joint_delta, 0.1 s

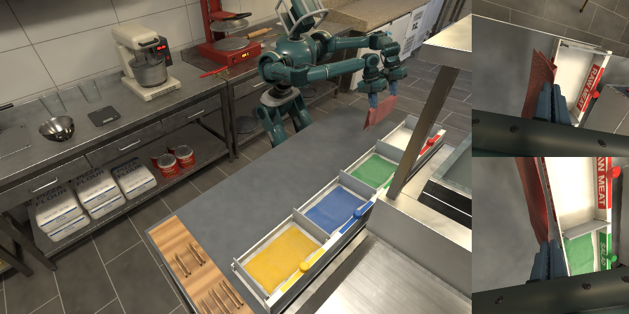R joints 104 22 -91 79 -94 86 147, 582 -82 198, 34 0 -94, 94 1 34, 2. L joints 100 21 -85 77 -99 89 145, 590 88 197, 35 0 -94, 94 -1 35, 2. Torso joints 358. Base. Camera 1045 -1222 876, -62 43 -65, 63 77 -9

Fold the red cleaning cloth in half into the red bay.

R499492493482458464496503 L498496493487456457496503 B500500500
